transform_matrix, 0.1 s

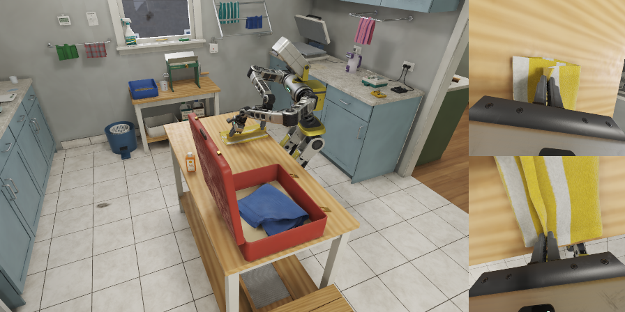R 319 130 902, 18 -1 -98, 23 -97 5, 4. L 539 187 904, 39 -30 -87, 6 -93 35, 4. Base. Camera 750 1787 1818, -12 -82 -56, -99 15 -1
right matrix: 0.955 0.234 0.182 0.319 0.239 -0.971 -0.006 0.130 0.175 0.049 -0.983 0.902; gripper: 0.004
left matrix: 0.917 0.059 0.394 0.539 0.190 -0.934 -0.303 0.187 0.350 0.352 -0.868 0.904; gripper: 0.004
base: 0.000 0.000 0.000

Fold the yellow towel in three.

right matrix: 0.955 0.234 0.182 0.316 0.240 -0.971 -0.006 0.138 0.176 0.050 -0.983 0.890; gripper: 0.003
left matrix: 0.918 0.060 0.392 0.536 0.196 -0.928 -0.318 0.197 0.345 0.368 -0.863 0.892; gripper: 0.000
